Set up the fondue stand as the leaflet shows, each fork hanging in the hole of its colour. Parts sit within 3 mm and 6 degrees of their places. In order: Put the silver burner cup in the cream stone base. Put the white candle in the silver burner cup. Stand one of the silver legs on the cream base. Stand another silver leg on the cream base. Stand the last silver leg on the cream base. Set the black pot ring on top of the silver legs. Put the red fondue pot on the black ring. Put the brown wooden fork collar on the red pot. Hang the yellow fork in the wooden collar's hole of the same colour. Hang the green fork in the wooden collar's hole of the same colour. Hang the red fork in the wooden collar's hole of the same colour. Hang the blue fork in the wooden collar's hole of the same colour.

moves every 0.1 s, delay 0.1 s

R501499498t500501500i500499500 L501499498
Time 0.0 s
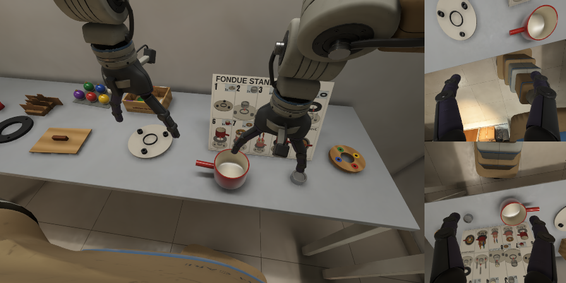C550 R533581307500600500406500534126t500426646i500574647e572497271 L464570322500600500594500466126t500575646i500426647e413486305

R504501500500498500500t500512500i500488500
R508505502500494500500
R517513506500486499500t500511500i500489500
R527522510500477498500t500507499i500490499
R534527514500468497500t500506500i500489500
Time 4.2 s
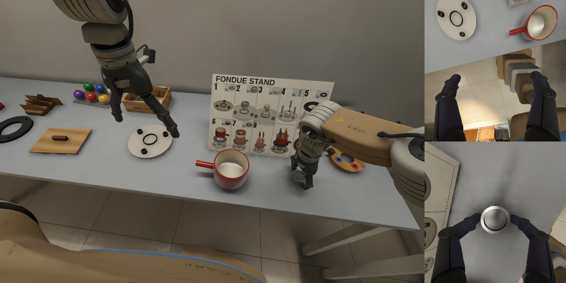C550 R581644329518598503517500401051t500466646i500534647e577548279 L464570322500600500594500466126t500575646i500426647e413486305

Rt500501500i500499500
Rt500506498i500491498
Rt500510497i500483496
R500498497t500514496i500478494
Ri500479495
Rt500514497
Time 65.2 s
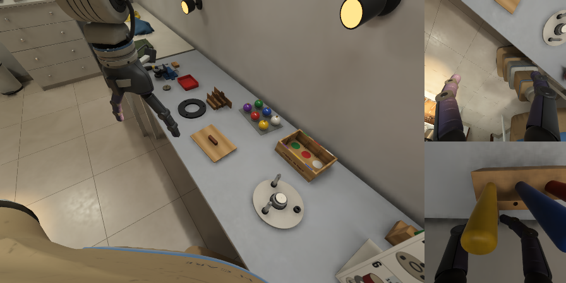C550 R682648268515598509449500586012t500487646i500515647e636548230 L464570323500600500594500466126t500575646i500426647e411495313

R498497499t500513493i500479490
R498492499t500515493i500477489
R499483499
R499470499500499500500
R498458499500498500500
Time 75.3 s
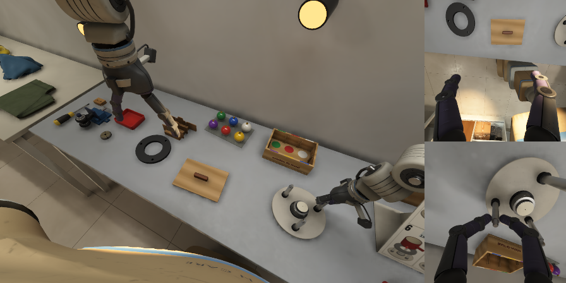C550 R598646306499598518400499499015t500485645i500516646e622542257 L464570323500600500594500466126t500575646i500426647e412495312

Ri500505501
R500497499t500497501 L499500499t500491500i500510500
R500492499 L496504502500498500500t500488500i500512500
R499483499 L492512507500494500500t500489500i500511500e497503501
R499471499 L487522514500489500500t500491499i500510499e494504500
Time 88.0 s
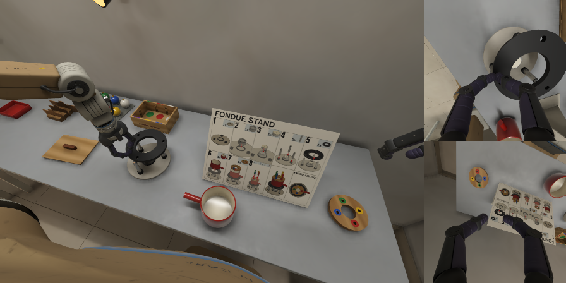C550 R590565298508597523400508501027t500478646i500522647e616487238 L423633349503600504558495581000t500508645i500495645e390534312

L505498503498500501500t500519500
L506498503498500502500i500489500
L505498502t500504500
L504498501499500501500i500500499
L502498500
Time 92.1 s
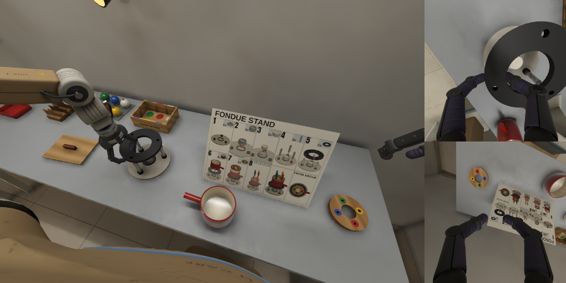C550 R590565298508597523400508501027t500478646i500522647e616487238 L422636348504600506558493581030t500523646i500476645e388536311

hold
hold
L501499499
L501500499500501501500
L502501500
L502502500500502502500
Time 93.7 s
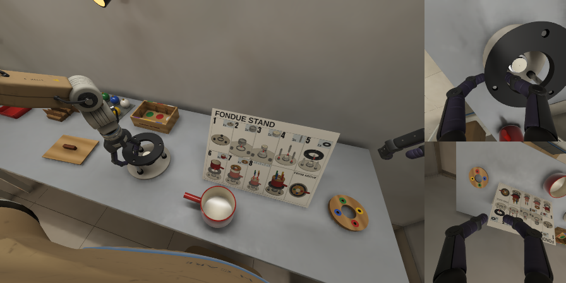C550 R590565298508597523400508501027t500478646i500522647e616487238 L423642348502600504560496580030t500523646i500476645e392539313

L500500499t500499500i500502500
Lt500502500i500498500
Lt500503499i500496500
Lt500508499i500492500
Lt500509500i500491501
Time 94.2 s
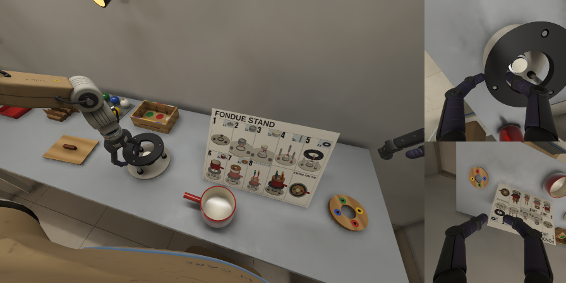C550 R590565298508597523400508501027t500478646i500522647e616487238 L422642349502600504560496580037t500527646i500473646e392539314

Lt500507501i500494501
Lt500502501
L501496498
L501490498
L503482498500503500500t500511500i500490500
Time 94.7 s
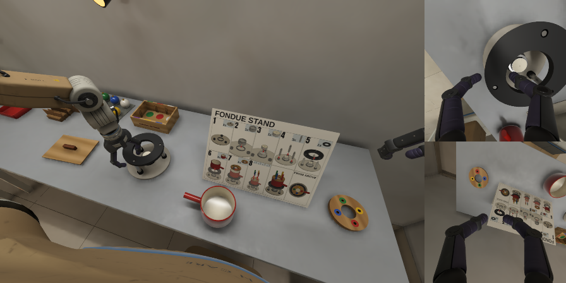C550 R590565298508597523400508501027t500478646i500522647e615487238 L423642348502600504560496580051t500534646i500466647e392539314

L509474498499509500500t500523500i500478500
L522471498500517501500t500533500i500467500
L540476496500522502500t500531499i500471500e523485517
L554482495500525502500t500519499i500478499
L560488495499524501500
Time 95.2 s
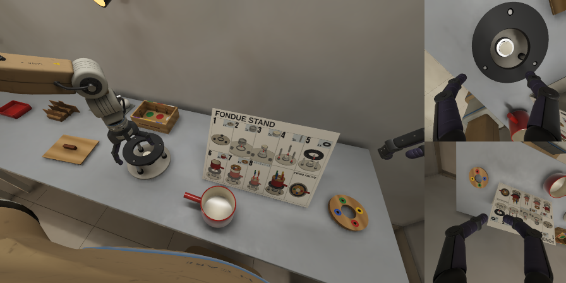C550 R590565298508597523400508501027t500478646i500522647e616487238 L434630348501600504578496562119t500569647i500434647e395533316

L562493493499525501500t500503500
L561495489499528501500
L560495484500531500500
L559496478500534500500
L556496472500535501500e553495508
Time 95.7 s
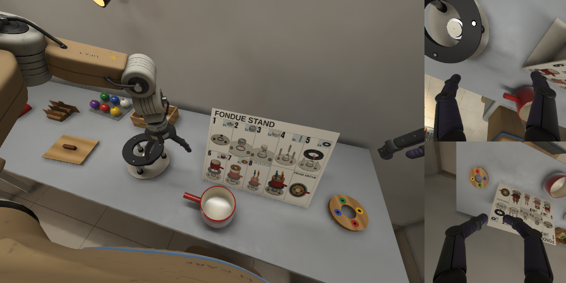C550 R590565298508597523400508501027t500478646i500522647e615487238 L466627342501600502599499515126t500575646i500426647e418531326

L552496467499534501500e549494505
L549495460499533500500e548494501
L545495456499530500500e546497498
L542498453500527500500
L540501452499525500500
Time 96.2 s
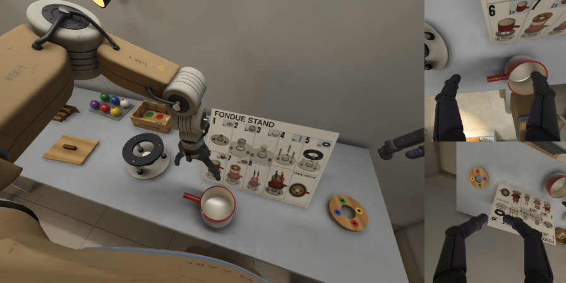C550 R590565298508597523400508501027t500478646i500522647e615487238 L491626324500600501591500458126t500575646i500426647e443528328

L536506455499524500500
L528514464499525500500
L519517476499521500500
L508515489500511499500
L501510497500504499500
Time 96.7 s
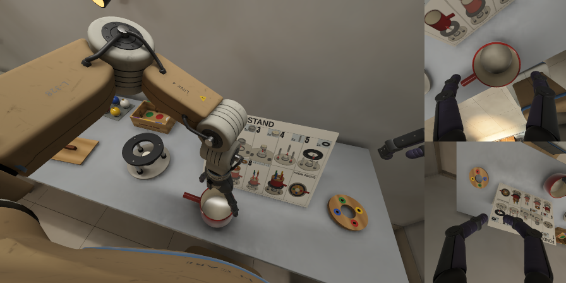C550 R590565298508597523400508501027t500478646i500522647e615487238 L506632306499600500567500426126t500575646i500426647e464532323

L498505500
L498502500
L499501499
hold
hold
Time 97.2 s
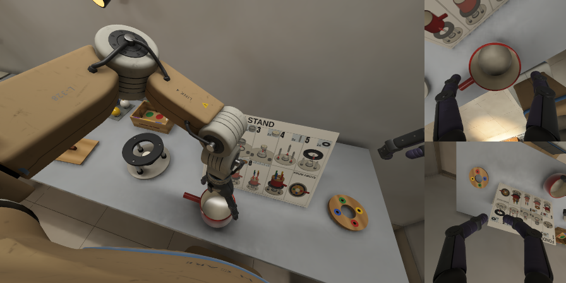C550 R590565298508597523400508501027t500478646i500522647e615487238 L506635305500600500566500425126t500575646i500426647e465535323

hold
hold
hold
L497499500
hold
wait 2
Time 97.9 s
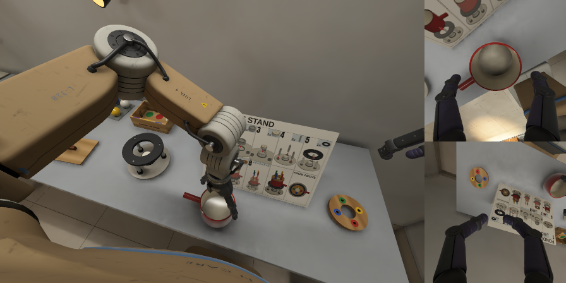C550 R590565298508597523400508501027t500478646i500522647e615487238 L506635306500600500566500425126t500575646i500426647e465535323

L498505499500501500500
L498513499
L498520499
L498523499t500495500i500505500
L498520499
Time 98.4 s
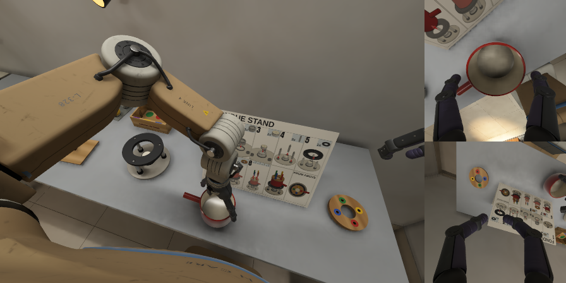C550 R590565298508597523400508501027t500478646i500522647e615487238 L506641306500600500565500424126t500575646i500426647e466539323

L499513499i500505500
L499506499t500496500i500504500
Li500504500
L499500499t500497500i500504500
Li500504500
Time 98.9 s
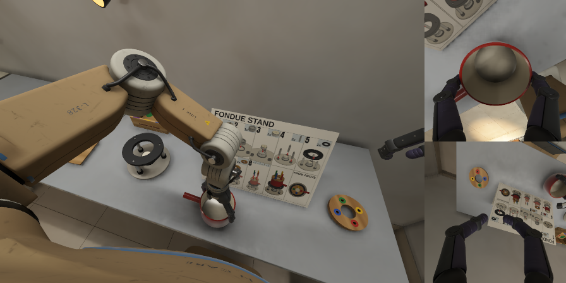C550 R590565298508597523400508501027t500478646i500522647e615487238 L506647305500600500565500424116t500567646i500435647e466544322

Lt500497501i500506501
Lt500485503i500524503
Lt500473503i500541501
Lt500469502i500547499
L499498500t500468502i500548498
L498492500500499500500t500468501
L498485500500496500500t500469501
L497474501500486500500
L494466502500475500500
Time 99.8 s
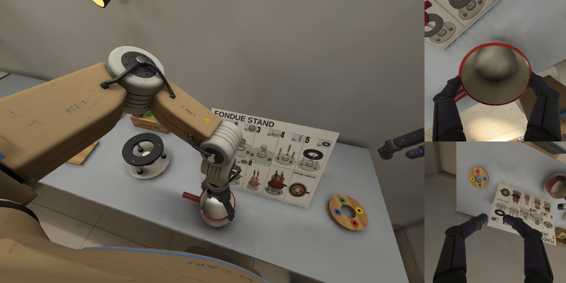C550 R590565298508597523400508501027t500478646i500522647e615487238 L505645306500600500566500425112t500564647i500436647e466542322

L490465506500468500500
L485468509500465500500
L481472512500464500500
Re500501502 L479476514500464500500e475486507
Re500501502 L477479516500463500500e473487506
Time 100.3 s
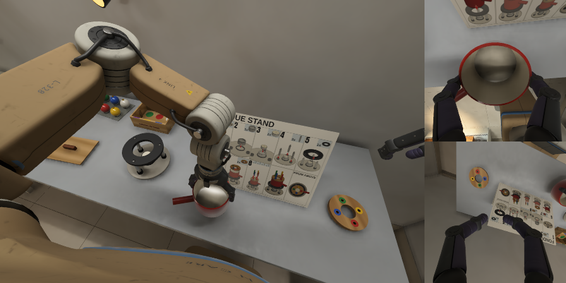C550 R590565298508597523400508501027t500478646i500522647e615487238 L500629309501600500596499472112t500564647i500436647e456534326

L475481517500463500500e472487504
L473484519500464500500e472484502
L470486521500463501500e469485502
L469488521500463501500e467491501
L468488522500463500500e466495499
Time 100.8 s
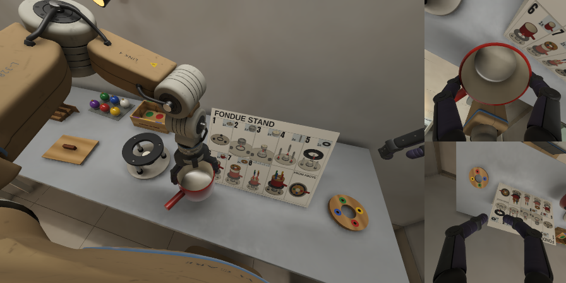C550 R590565298508597523400508501027t500478646i500522647e615487238 L487621319501600500593499537112t500564647i500436647e440526328

L469491521500464500500e467498498
L471491521500464500500e470497497
L471492521500463501500e474491496
L472491520500464500500e478490494
L472491519500464500500e478496494
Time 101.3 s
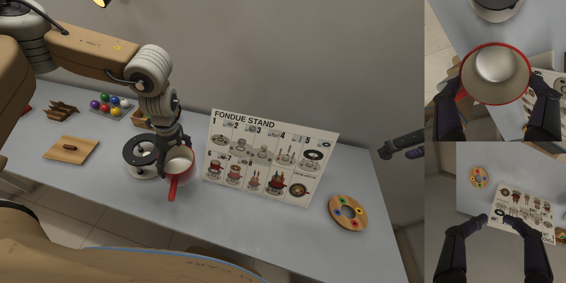C550 R590565298508597523400508501027t500478646i500522647e615487238 L473618330501600500555499584112t500564647i500436647e424524327

L472491519500464500500e479500494
L471491521500465500500e481500494
L467491523500464501500e480499493
L463490526500464501500e480499492
L459490529500463500500e482494491
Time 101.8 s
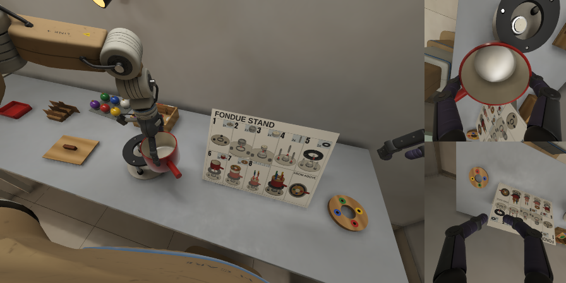C550 R590565298508597523400508501027t500478646i500522647e616488238 L457614342500600500486500599112t500564647i500436647e411523323

L461491529501463500500e486496493
L464494526501464500500e492499496
L470498521501464501500
L474501518501464501500
L482505513500466500500
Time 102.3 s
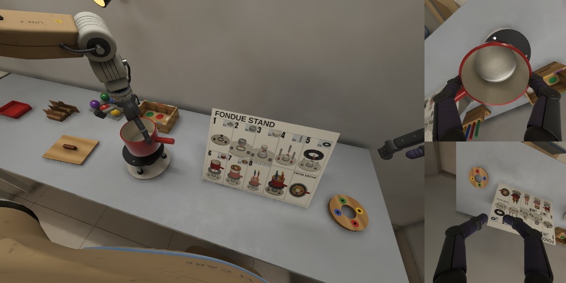C550 R590565298508597523400508501027t500478646i500522647e616487238 L437612357500600500428500569112t500564647i500436647e403522320

L488509508500470500500
L495509503501481500500
L499507500501492501500
L500504498
L501501498500500500500
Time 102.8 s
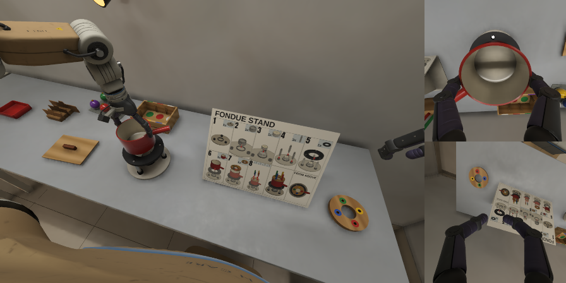C550 R590565298508597523400508501027t500478646i500522647e616487238 L431617361500600500405500532112t500564647i500436647e403527320

L501499498
L501498499
hold
hold
hold
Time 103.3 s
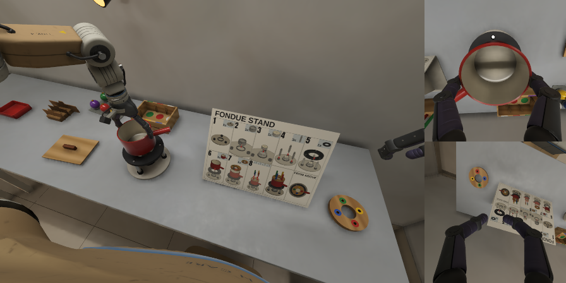C550 R590565298508597523400508501027t500478646i500522647e616487238 L431618362500600500405500532112t500564647i500436647e403527320

hold
L501497498
L502497497
L502496497500499500500
hold
hold
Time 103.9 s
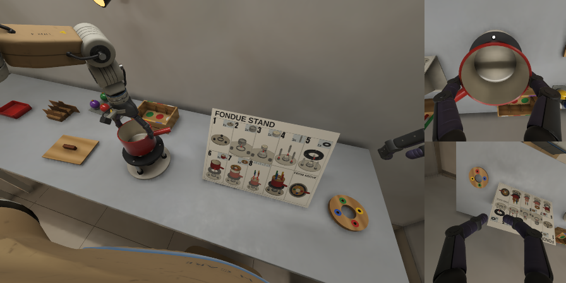C550 R590565298508597523400508501027t500478646i500522647e616487238 L432618361500600500405500532112t500564647i500436647e403527320

hold
hold
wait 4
L501498499
L500500499501500499500
L500502499
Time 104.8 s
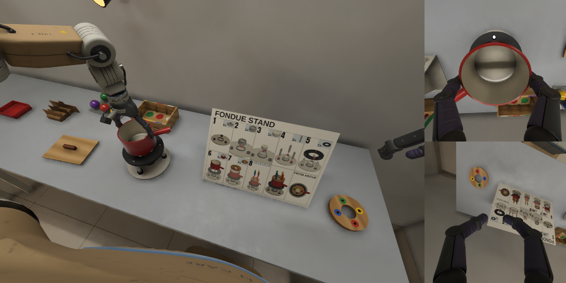C550 R590565298508597523400508501027t500478646i500522647e616487238 L432618361500600500405500532112t500564647i500436647e403527320

L499502499
L500502499500500499500
L500503499
L501503498
L501503498
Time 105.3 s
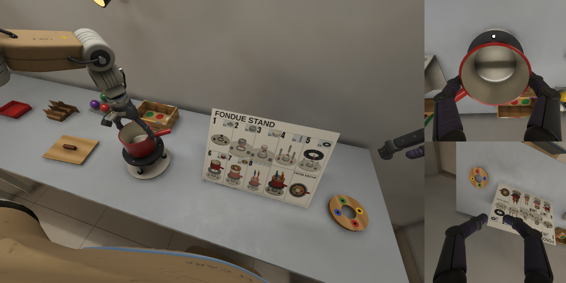C550 R590565298508597523400508501027t500478646i500522647e616487238 L431621362502600501405501532112t500564647i500436647e403529320

hold
hold
hold
L500500498t500482502i500530502
L500501498t500497501i500505501
L500500499t500502500i500498500
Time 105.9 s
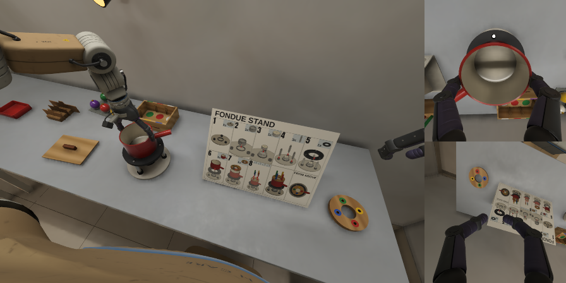C550 R590565298508597523400508501027t500478646i500522647e616487238 L431623362502600501405501532112t500564646i500436647e403530320

Lt500504500i500496500
Lt500508500i500493500
L500499498t500508500i500491500
Li500494500
Li500498500
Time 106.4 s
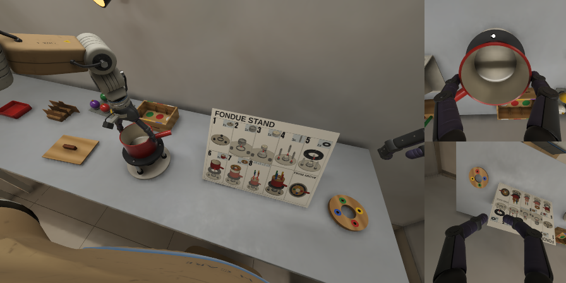C550 R590565298508597523400508501027t500478646i500522647e615487238 L431623362501600501405501532125t500571646i500430647e403530321

hold
hold
Lt500499500
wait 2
R505504498500499500500t500491500i500509500 L501491498
R511511497499497500500t500488500i500512500 L501482498
R520522496498494499500 L502468498501500500500
R528531496497491499500 L505455497503500500500e497476495
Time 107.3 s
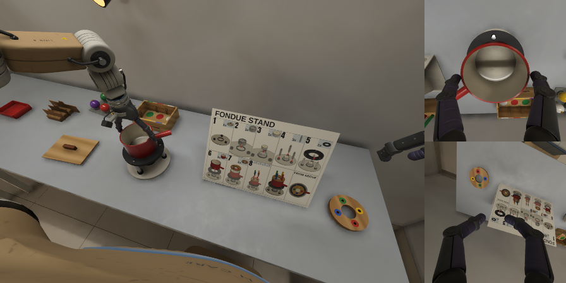C550 R592567298507597522400508499039t500471646i500528647e617489238 L431621362502600501405501532126t500574646i500426647e402529320

R535541495496487498500 L513445492504500499500e495467491
R537549495495484498500 L522441487505500498500e498463490
R535554495495481498500e518535506 L531444482506500498500e504462491
R530556496494480499500e515538509 L538450479506500499500e510463492
R526558496494479499500e512541512 L544455476505500499500e517465495
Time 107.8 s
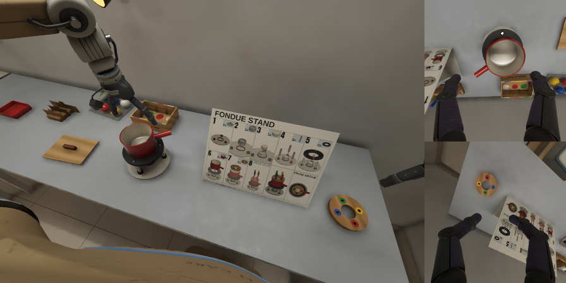C550 R606587296505598517403509478051t500466646i500534647e626503239 L438597359504600508405501532126t500574646i500426647e399513315

R522561497494478499500e509545514 L548458475505500498500e523465495
R515562498495478499500e504545516 L550461474505500498500e527467496
R510564498495479499500 L550464473505500498500e532465493
R505563500496480500500e494542520 L547467475504500498500e533468492
R501561500497483500500e491543520 L539473479503500498500e530476493
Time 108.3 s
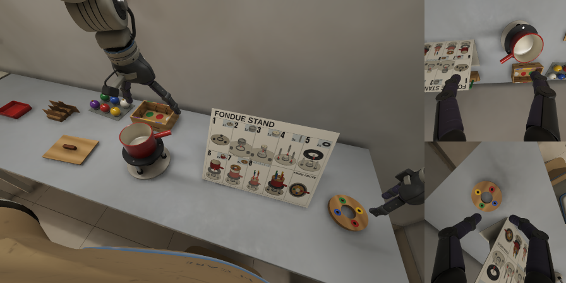C550 R618622295502600505421504439051t500466646i500534647e630524246 L463574346506598520405499531126t500574646i500426647e410495311

R499557500497486501500 L529480484
R498549500498489500500 L518487489
R498532501500494500500 L507493495
R498517500501497500500 L501497498
R498507500e498512501
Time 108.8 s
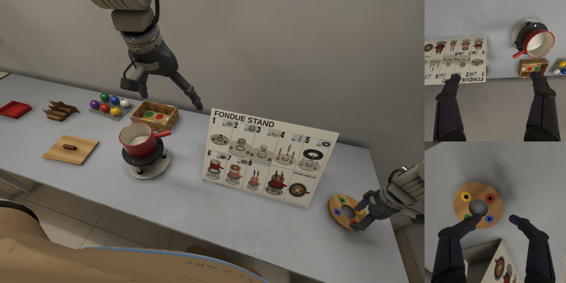C550 R619649295500600500436500423051t500466646i500534647e624542254 L477565339507597523405500531126t500574646i500426647e420487308

R498503499e499510500
R499501499
R499500499
hold
hold
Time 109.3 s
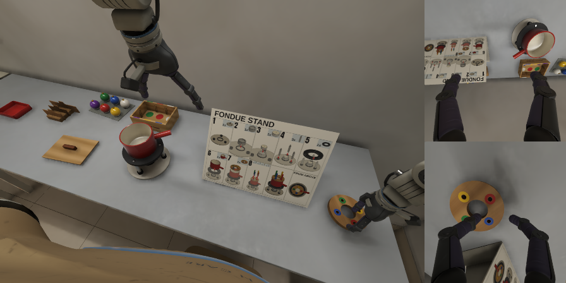C550 R618652295500600500437500422051t500466646i500534647e624545254 L477565339508597523405500531126t500574646i500426647e420487309

hold
hold
L499499499
L498500499
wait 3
R499505499
R499511498499500500500
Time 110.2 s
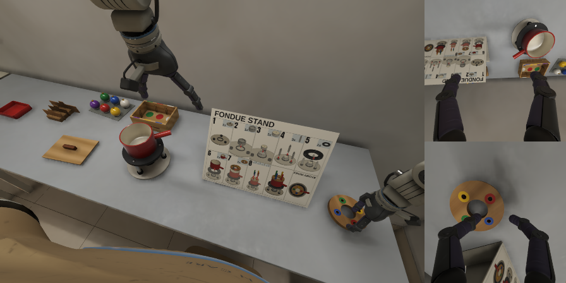C550 R618652295500600501437500422051t500466646i500534647e624545254 L476565339508597523405500531126t500574646i500426647e419487309

R499518498
R499522498t500505500i500495500
R499518499
R499511498t500506500i500495500
R499505499t500506500i500494500
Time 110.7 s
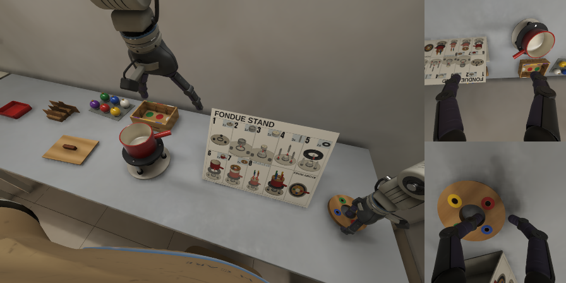C550 R618661295500600499437499422045t500469646i500531647e621552256 L476565339508597523405500531126t500574646i500426647e419487309

R499502499t500506500i500494500
Rt500506500i500494500
Rt500501500i500499500
Rt500508497i500489496
Rt500515494i500477492
Rt500521492i500470488
hold
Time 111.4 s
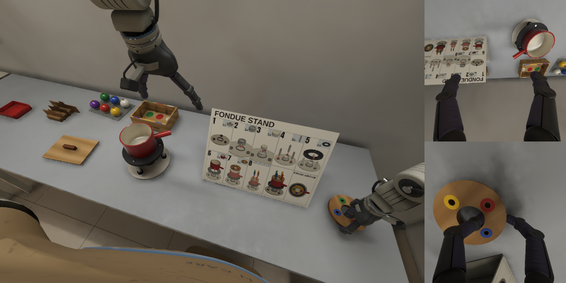C550 R618663295500600500437500422033t500476646i500525646e620553256 L476565339508597523405500531126t500574646i500426647e419487309

R500497499i500471488
R499492499
R499484499
R498472498500497500500
R495459498500493500500
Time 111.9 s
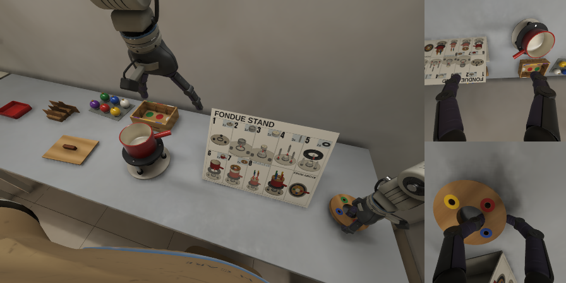C550 R618659295500600500437500422031t500477646i500525646e621551255 L476565339508597523405500531126t500574646i500426647e419487309

R490451496500489500500
R483448494500486500500
R475451491500484500500
R467455489500482500500e501469499
R458462487500480500500
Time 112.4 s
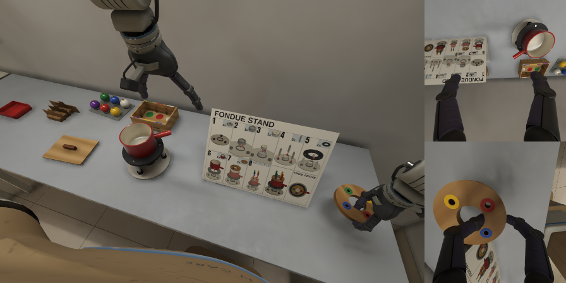C550 R612638293500600500454500411031t500477646i500525646e627536251 L476565339508597523405500531126t500574646i500426647e419487309

R453470486500479500500
R450476489499478500500
R448477495499477500500
R447477504500477500500
R449478511500480500500
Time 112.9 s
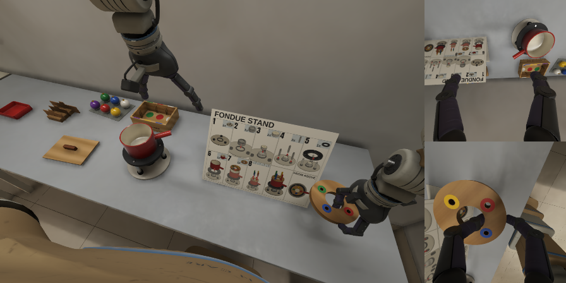C550 R585622288501600501495501400031t500477646i500525646e622526257 L476566339508597523405500531126t500574646i500426647e420487309

R451478516500483500500e462484528
R453478520500484501500e460484525
R454478524500486501500
R457478526500489500500
R460480526500491500500
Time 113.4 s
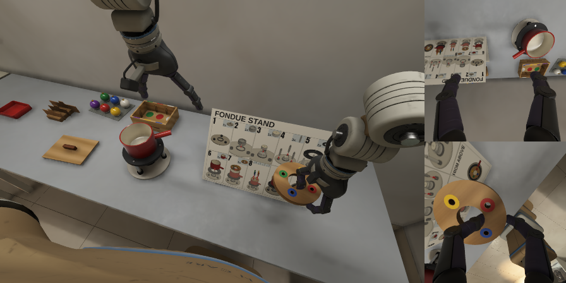C550 R561611298500600501523500403031t500477646i500525646e603518270 L476565339508597523405500531126t500574646i500426647e420487309

R465483524501492501500
R476487518501495501500
R486491511 L501498498
R494495504501499500500
L501498498501500500500
